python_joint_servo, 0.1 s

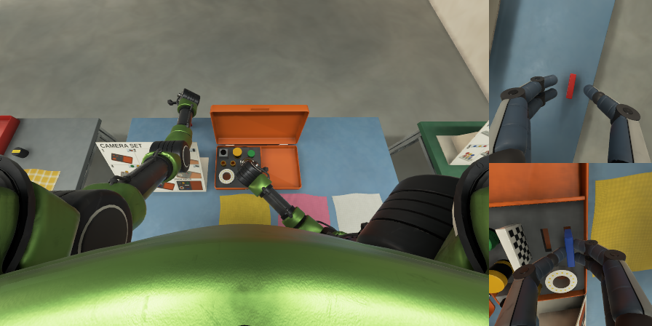R joints -44 -13 105 -25 -67 -133, 346 -17 86, -9 -1 -100, -100 -2 9, 7, tips 0 -13 145, 12 11 146, -12 11 146. L joints 2 33 43 -34 -41 -161, 695 335 92, -6 37 -93, 99 16 0, 39, tips 0 29 145, 12 -28 147, -12 -28 147. Torso joints 823. Base. Head 0 69. Camera 90 1 953, 36 0 -93, 0 -100 0
right.servo_j([-0.766, -0.229, 1.834, -0.443, -1.169, -2.319])
right.gripper.move(0.007)
right.move_thumb(0.000, -0.013, 0.145)
right.move_index(0.012, 0.011, 0.146)
right.move_middle(-0.012, 0.011, 0.146)
left.servo_j([0.034, 0.570, 0.753, -0.600, -0.712, -2.819])
left.gripper.move(0.039)
left.move_thumb(0.000, 0.029, 0.145)
left.move_index(0.012, -0.028, 0.147)
left.move_middle(-0.012, -0.028, 0.147)
torso.move(0.823)
base.move(0.000, 0.000, 0.000)
head.move(0.000, 1.199)

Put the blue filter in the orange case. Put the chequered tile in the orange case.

right.servo_j([-0.776, -0.238, 1.828, -0.464, -1.149, -2.298])
right.gripper.move(0.000)
right.move_thumb(0.000, 0.001, 0.139)
right.move_index(0.012, -0.001, 0.141)
right.move_middle(-0.012, -0.003, 0.140)
left.move_index(0.012, -0.027, 0.147)
left.move_middle(-0.012, -0.027, 0.147)
head.move(0.000, 1.197)
